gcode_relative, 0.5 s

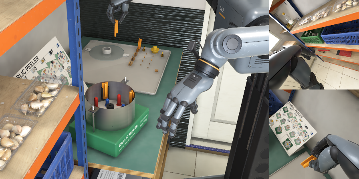R 485 -391 330, 12 0 -99, 99 -1 12, 9, tips 16 35 123, 25 60 124, 6 60 125, -14 42 56. L 427 431 384, 0 0 -100, -87 -50 1, 96, tips 17 13 122, 29 -106 123, 6 -107 125, -18 -107 121. Base. Camera 690 1153 958, -16 -83 -54, -98 17 3

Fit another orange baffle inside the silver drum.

T1 G91 G1 X51.2 Y122.4 Z-12.1 A-0.1 B0.2 C2.1 S0.0
